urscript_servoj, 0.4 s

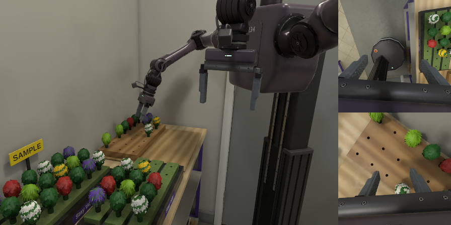R joints 56 91 -84 104 -40 -7 90, 438 -453 173, 38 6 -92, 17 -99 0, 62. L joints 157 62 -135 137 -83 31 -159, 332 258 417, 0 0 -100, 72 -70 0, 110. Torso joints 837. Base. Camera 616 760 546, -26 -93 -28, -96 26 2
servoj([0.9713, 1.5908, -1.4676, 1.8237, -0.6899, -0.1153, 1.5650]) # right
rq_move(111) # right
servoj([2.7424, 1.0872, -2.3573, 2.3932, -1.4421, 0.5349, -2.7738]) # left
rq_move(0) # left
set_torso([0.837])
set_base([0.000, 0.000, 0.0000])

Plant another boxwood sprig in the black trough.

servoj([0.9232, 1.6322, -1.4643, 1.5791, -0.6388, 0.1007, 1.4085]) # right
servoj([2.7416, 1.0862, -2.3573, 2.3925, -1.4417, 0.5348, -2.7737]) # left
set_base([0.000, 0.000, -0.0004])
